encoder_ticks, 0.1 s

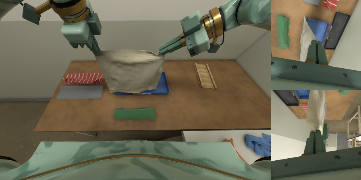R joints 108 60 -88 121 133 -59 -26, 435 -102 344, 14 75 -65, -97 -4 -25, 2. L joints 105 37 -69 119 144 -137 44, 429 139 346, 25 0 -97, 97 1 25, 2. Torso joints 324. Base. Head 0 58. Camera 140 0 545, 53 0 -85, 0 -100 0
3280,2725,1051,3424,3562,1382,1753,2,3237,2464,1262,3398,3689,489,2548,2,324,0,0,2048,2049,2708

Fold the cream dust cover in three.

3270,2735,1052,3436,3547,1409,1753,1,3258,2466,1241,3396,3687,507,2535,0,324,0,0,2048,2050,2707
